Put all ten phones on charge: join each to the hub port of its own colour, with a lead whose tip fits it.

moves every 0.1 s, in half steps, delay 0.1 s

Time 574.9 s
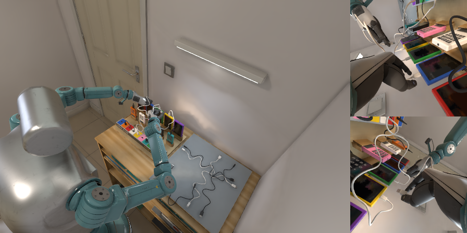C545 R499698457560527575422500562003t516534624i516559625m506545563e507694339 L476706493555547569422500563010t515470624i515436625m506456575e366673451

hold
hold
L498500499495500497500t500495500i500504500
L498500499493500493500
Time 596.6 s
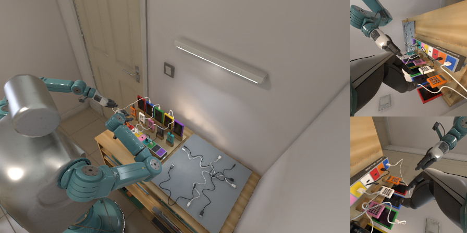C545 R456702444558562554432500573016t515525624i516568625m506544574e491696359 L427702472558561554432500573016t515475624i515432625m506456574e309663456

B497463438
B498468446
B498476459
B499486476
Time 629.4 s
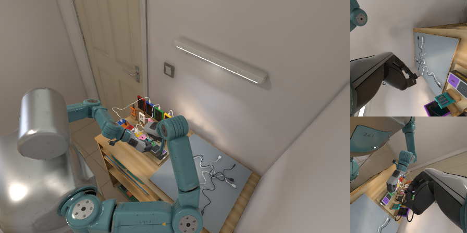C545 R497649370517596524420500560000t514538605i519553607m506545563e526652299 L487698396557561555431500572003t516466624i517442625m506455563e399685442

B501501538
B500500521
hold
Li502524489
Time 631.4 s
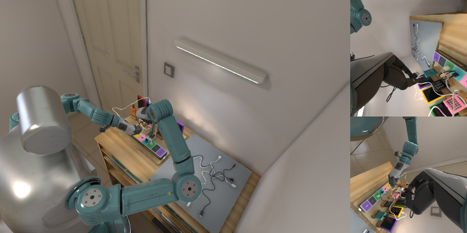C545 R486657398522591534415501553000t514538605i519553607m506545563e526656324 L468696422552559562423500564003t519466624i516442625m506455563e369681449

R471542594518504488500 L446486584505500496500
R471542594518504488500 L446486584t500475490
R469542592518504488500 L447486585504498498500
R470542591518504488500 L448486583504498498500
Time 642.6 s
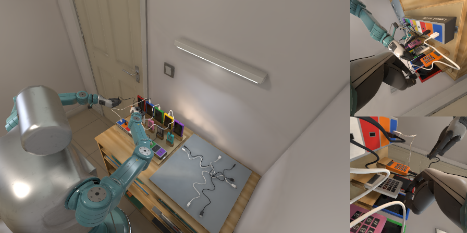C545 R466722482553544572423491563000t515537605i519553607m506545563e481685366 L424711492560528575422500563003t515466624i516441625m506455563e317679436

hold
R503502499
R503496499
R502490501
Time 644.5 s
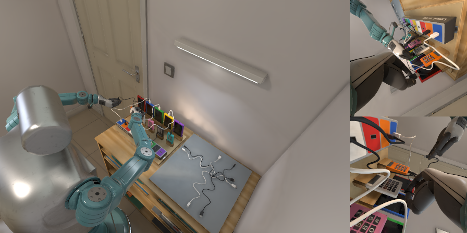C545 R466722481552545573422490562000t515537605i519553607m506545563e483685366 L424711492560528575422500563003t515466624i516441625m506455563e317679436

hold
hold
hold
hold
R503506499502502504500
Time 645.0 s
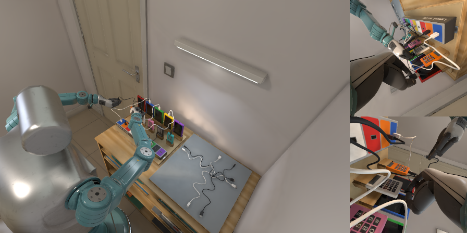C545 R466722481552545572422491562000t515537605i519553607m506545563e483685366 L424711492560528575422500563003t515466624i516441625m506455563e318679436

R504506501504502505500
R502506501500500500500
R501506503496500495500
R501506503494500494500
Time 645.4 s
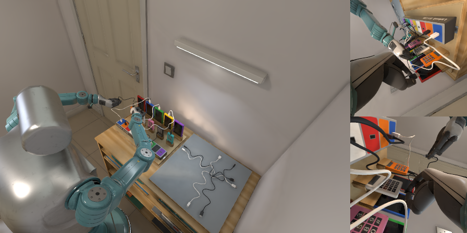C545 R466722481552545573423489562000t515537605i519553607m506545563e482686365 L424711492560528575422500563003t515466624i516441625m506455563e317679436

R500506500494500494500
R502506497499500497500
R502506497503500502500t508521488i505479482
hold
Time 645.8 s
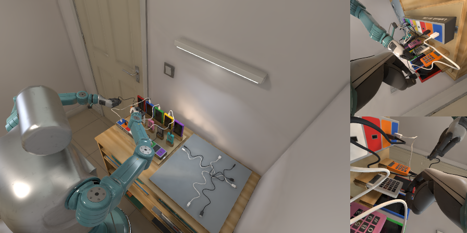C545 R466722482553545572422493562000t515537605i519553607m506545563e482684366 L424711492560528575422500563003t515466624i516441625m506455563e317679436

R503506499501502503500
R503506499
hold
hold
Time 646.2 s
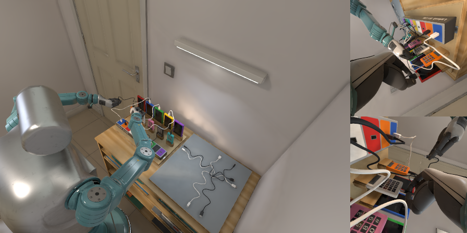C545 R466722481553545572422491562000t515537605i519553607m506545563e483685366 L424711492560528575422500563003t515466624i516441625m506455563e317679436

R503500499e504494501
R503492499
R503484499
R500480500
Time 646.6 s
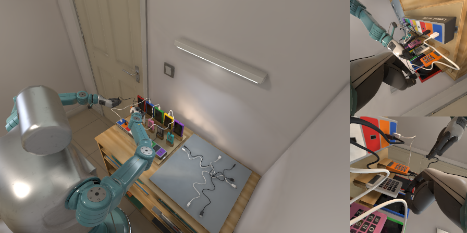C545 R466721481553546572423491563000t516537605i519553607m506545563e484684366 L424711492560528575422500563003t515466624i516441625m506455563e317679436

R500486500
hold
hold
hold
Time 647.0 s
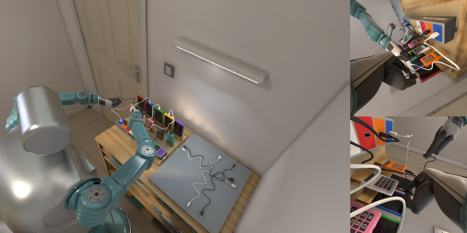C545 R466718481553545572423491563000t517537606i519553607m506545563e485682366 L424711492560528575422500563003t515466624i516441625m506455563e317679436

hold
hold
hold
R500502500507500497500
R500504500514500493500
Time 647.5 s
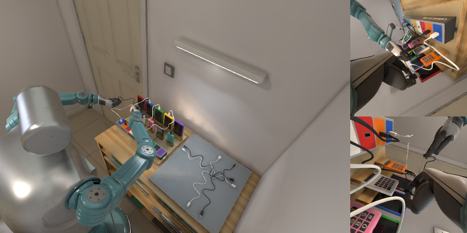C545 R466718481553545572423491563000t518536606i519553607m506545563e485682366 L424711492560528575422500563003t515466624i516441625m506455563e317679436

R500504500522502488500e481550482
R497504501528504487500e470556480
R497506501525504488500
R498506499518502491500e475536488 Lt504475490
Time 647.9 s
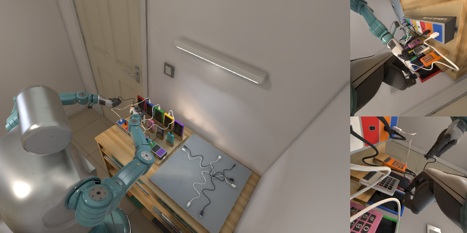C545 R466719481556531577423487562000t518536606i519553607m506545563e481691363 L424711492560528575422500563003t515466624i516441625m506455563e317679436

hold
R501500498505500496500
hold
R500500500
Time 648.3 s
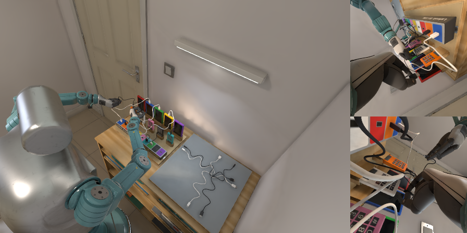C545 R466719481558521578423485562000t518536606i519553607m506545563e477696361 L424711492560528575422500563003t516466624i516441625m506455563e317679436

hold
hold
R500502500498500499500
R500504500497502498500
R502506501e503488507
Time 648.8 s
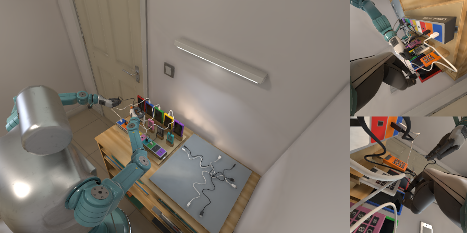C545 R466719481558521578423486562000t518536606i519553607m506545563e477696361 L424711492560528575422500563003t516466624i516441625m506455563e317679436

R501506503e503490507
R500508500e502494504
R498510499
R500506500
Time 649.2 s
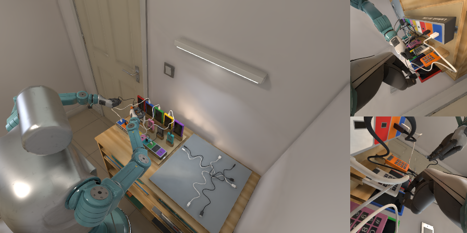C545 R466721482559522578423487562000t518536606i519553607m506545563e478695362 L424711492560528575422500563003t516466624i516441625m506455563e317679436

Rt504522487
hold
hold
hold
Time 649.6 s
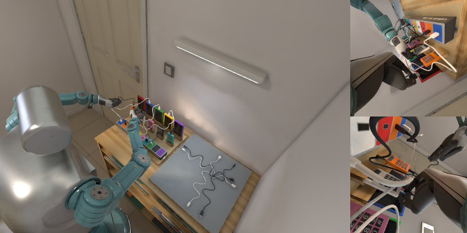C545 R467721482559522578423487563000t517537606i519553607m506545563e477694362 L424711492560528575422500563003t516466624i516441625m506455563e317679436

R500508500
R500514500499500502500e497498501
R501518498501500503500e497500501
R501516498502500504500e496502499
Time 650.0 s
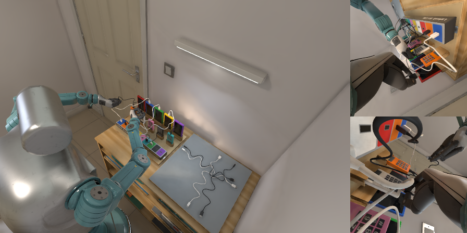C545 R466722482559522578423487563000t517537605i519553607m506545563e477694363 L424711492560528575422500563003t516466624i516441625m506455563e317679436

R501520498502500504500e494506498
R501522498502500504500e494506498
R504522498e496504499
R504520498501498503500e497502498
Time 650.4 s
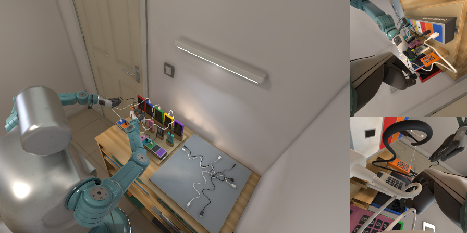C545 R466724482559522578423483562000t515537605i519553607m506545563e476694363 L424711491560528575422500563003t516466624i516441625m506455563e317679436

R502516497501500503500e498504499
hold
hold
hold
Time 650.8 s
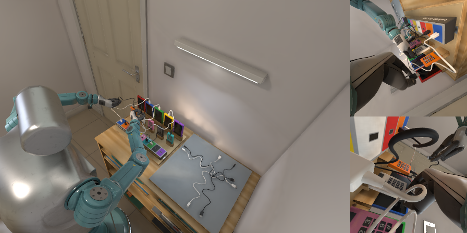C545 R466724482558522578424481562000t515537605i519553607m506545563e476694363 L424711491560528575422500563003t516466624i516441625m506455563e318679436

hold
R501510498t504511495i503488492
R500504500t500500499i500499500
Rt500499500i500501500
R500502500499500497500t500499500i500501500
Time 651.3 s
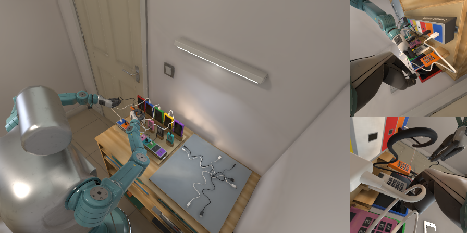C545 R466724482558522578424481562000t515536606i519553607m506545563e476694363 L424711492560528575422500563003t516466624i516441625m506455563e317679436

R503492499493500493500t501498500i500501499
R502480501485500487500t501497501i500502499
R502474501481498485500t501494501i499508499m500499504
R500478500481498485500t502495501i499507501m500498507
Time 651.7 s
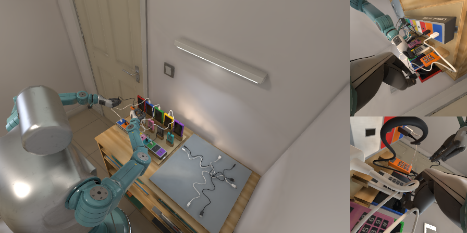C545 R467723482559524577423489563001t515534606i519555607m506545563e479692364 L424711492560528575422500563003t516466624i516441625m506455563e317679436

R501488498487500491500t502498500m500499508
Rt502502500m500500506
Rm500501504
R500502500500500500500m500500502
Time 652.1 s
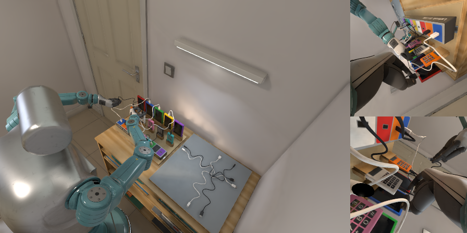C545 R467720481561526575422500563008t517530607i518562608m506543571e482685366 L424711492560528575422500563003t516466624i516441625m506455563e317679436

Rm500500502
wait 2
R497496498t500497500i500503500
R493490493
R490482486499500502500t500497500 L500496500
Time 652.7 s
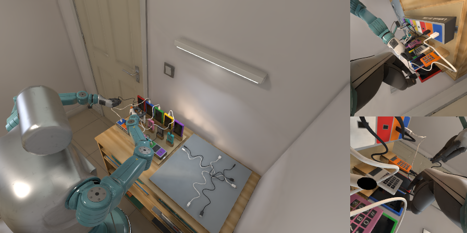C545 R466719481561526575422500563008t517530607i518564608m506543574e483684366 L424711492560528575422500563003t516466624i516441625m506455563e317679436

R486472481496500502500 L499490497497500501500t502475490e497494501
R483460479491500506500e527478496 L498476496495500504500e494478506
R481452478488500511500e530466499 L496464495490500508500
R486444478482500517500e531444504 L497450491488500511500
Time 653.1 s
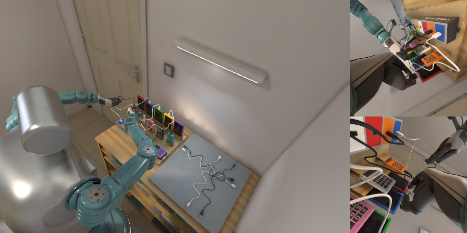C545 R463714478560530574422500563011t517528607i518565608m506543574e487681365 L424708491560530574422500563003t515466624i516441625m506455563e317677436

R491442477478500519500e530430506 L499442487484502513500
R500450471479500517500e533434498 L508446481480502515500
R510460461481500514500 L522458474476500518500
R524474446486500510500 L541474465475498519500
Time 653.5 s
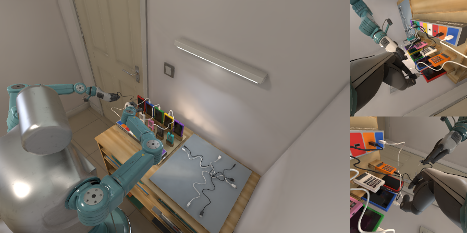C545 R461702471555549568422500563011t517528607i518565608m506543574e496666365 L425697487556546569423500563003t514466624i516441625m506455563e317663440

R534484436493500507500 L556488456474500521500
R543492425 L567500451471500521500
R548496422 L574508448470498523500
R550500418 L577512446470498523500
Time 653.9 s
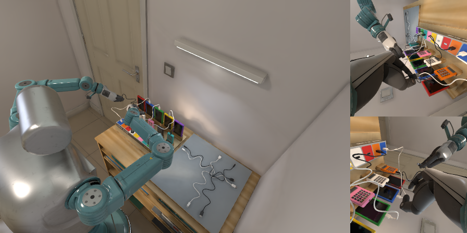C545 R468699459552554566422500562011t517528607i518565608m506543574e506664357 L435695479549564559423500563003t514466624i516441625m506455563e326663446

R549502420 L577514443473500523500
R544504424e548498429 L569518445478500519500
R539510432501502498500e538504434 L556526446481500514500t505475490
R530520445506502494500e526518443 L537540448491500506500
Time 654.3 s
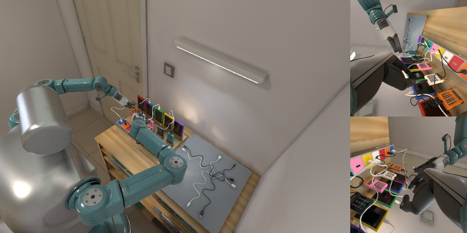C545 R478699441552554566422500562011t517528607i518565608m506543574e518664341 L450699467536581546422500563003t514466624i516441625m506455563e345664452

R519532457508500491500e514534454 L516556451502500497500
R507542471511500491500e504550466 L494572455512500489500
R500548483515500488500e494560477 L479578459521500483500
R495554489515500488500 L476580467526502479500
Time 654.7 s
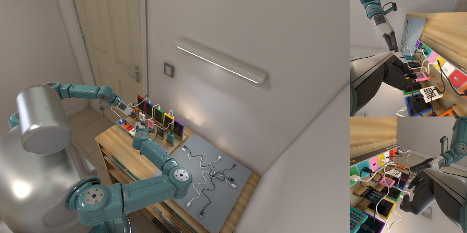C545 R482705432555547569422500563011t517528607i518565608m506543574e522671331 L454711457536581546422500562003t515466624i516441625m506455563e348669452

R493556493516500487500 L481576475527506477500
R493556493516500487500 L490570486527508477500
R491554492515500488500 L497562498528510480500
R493546493512500489500 L503550507523510484500
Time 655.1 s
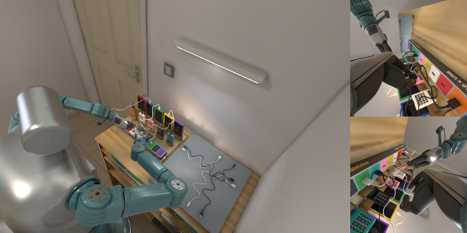C545 R481718430559532574422500563011t517528607i518565608m506543574e517688325 L451728451551562559425500566003t515466624i516441625m506455563e339684445

R494536494511500491500 L508538510519508486500
R498524496507500493500 L506526509514506490500
R499516497505500496500 L504516505509504497500
R498508499 L502506504506502499500t503475490i505525489
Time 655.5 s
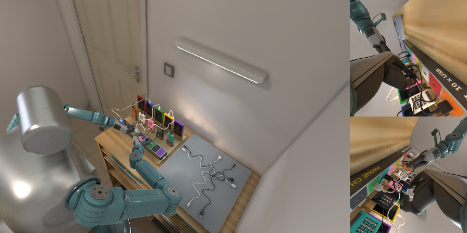C545 R480724429561523576422500563011t517528607i518565608m506543574e514695323 L452735453560550563428498570003t515466624i516441625m506455563e338690442

hold
hold
hold
hold
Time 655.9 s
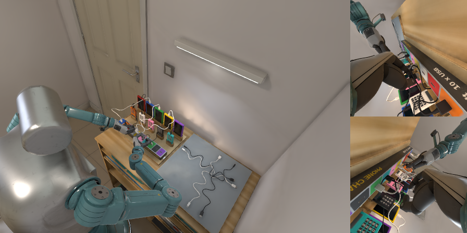C545 R480725429561523576422500563011t517528607i518565608m506543574e514695323 L453735453560549563429497570003t515466624i516441625m506455563e339690441

hold
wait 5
L500490500498500499500
L497480501
L493470496497502498500
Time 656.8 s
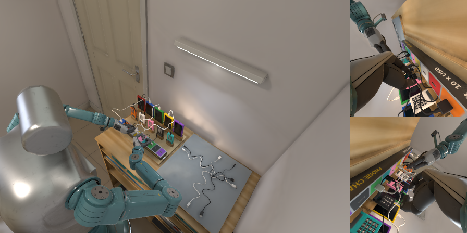C545 R480725429561523576422500563011t517528607i518565608m506543574e514695323 L453733453560549563429498570003t515466624i516441625m506455563e338689442

L490466491498502496500
L483476479498502496500
L479494471
L481516475
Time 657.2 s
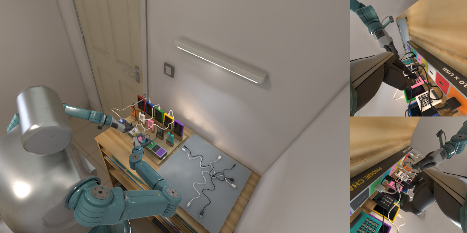C545 R480725429561523576422500563011t517528607i518565608m506543574e514695323 L450728450562549562430500571003t515466624i516441625m506455563e335687442

L488534482
L496542492
L503540502
L510526514
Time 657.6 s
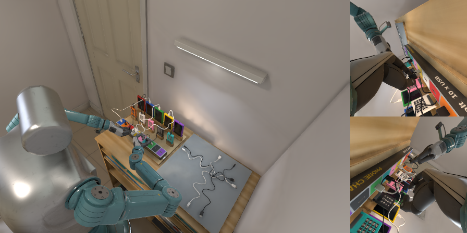C545 R480725429561523576422500563011t517528607i518565608m506543574e514695323 L448735447562548562430500571003t515466624i516441625m506455563e332691439

L515512520
L518504524
L518502524
L514500519
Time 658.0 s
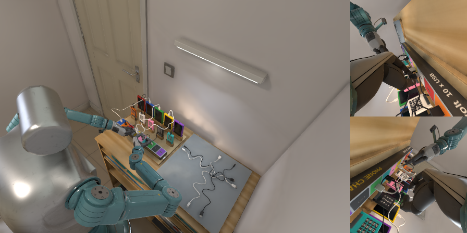C545 R480725429561523576422500563011t517528607i518565608m506543574e514695323 L451738451562548561430500571003t515466624i516441625m506455563e336692440

L508500513
L503500507
L501500503
hold
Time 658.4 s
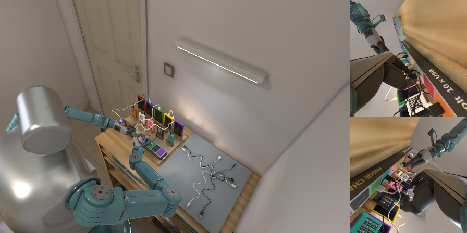C545 R480725429561523576422500563011t517528607i518565608m506543574e514695323 L453738454562548561430500571003t515466624i516441625m506455563e338690441

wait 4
L500502500502500501500
L498502499503502502500
L498506499
L499508502498500499500
L499510502495500497500
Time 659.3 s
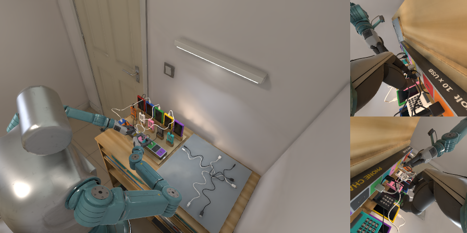C545 R480725429561523576422500563011t517528607i518565608m506543574e514695323 L452738454562548562430499572003t515466624i516441625m506455563e339690441

L499508502492500494500
hold
hold
L499504502500500500500
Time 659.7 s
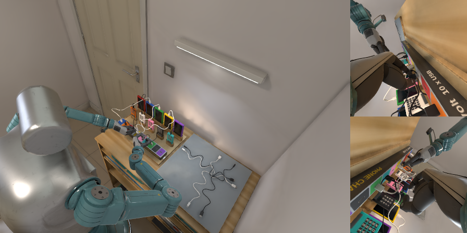C545 R480725429561523576422500563011t517528607i518565608m506543574e514695323 L452739454564549560430504571003t513466624i516441625m506455563e338691441

hold
hold
L497504501498500499500
L499506502497500498500
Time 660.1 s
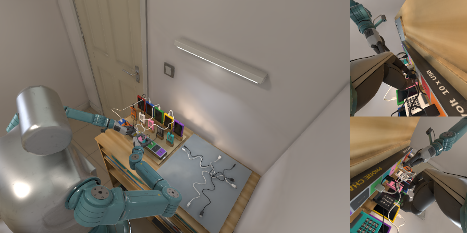C545 R480725429561523576422500563011t517528607i518565608m506543574e514695323 L452739454564548560430504572003t513466624i516441625m506455563e338691441

L499508502497498498500
L499510502497498498500
hold
hold
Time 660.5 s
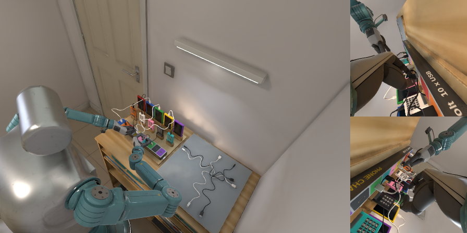C545 R480725429561523576422500563011t517528607i518565608m506543574e514695323 L452740454565548559430507571003t512466624i516441625m506455563e338692440

Lt505474490i505527488
L497510501501500503500i505528487
L497512501t506474489
L499514502t506474489
